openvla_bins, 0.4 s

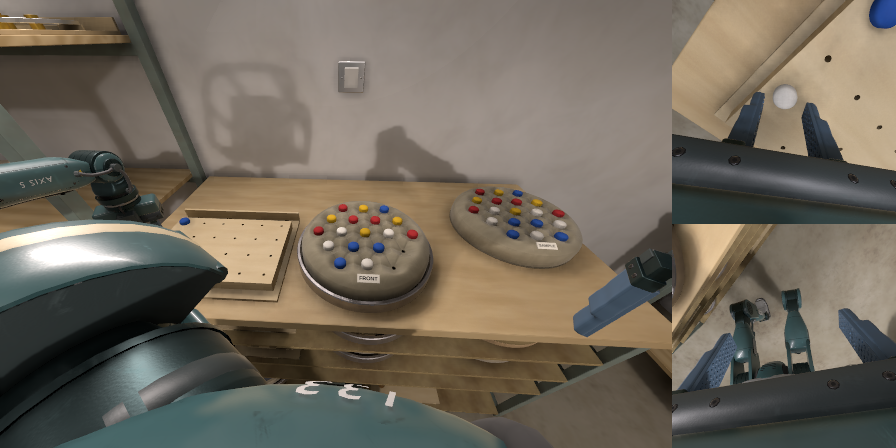R 288 115 185, 0 76 65, 80 38 -45, 110. L -470 47 575, 0 77 64, 86 -32 39, 42. Base. Head 36 40. Camera 479, 0 -77 -64

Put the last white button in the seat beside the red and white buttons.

128 128 128 128 128 128 255 128 139 137 128 128 128 89 128 128 128 128 128
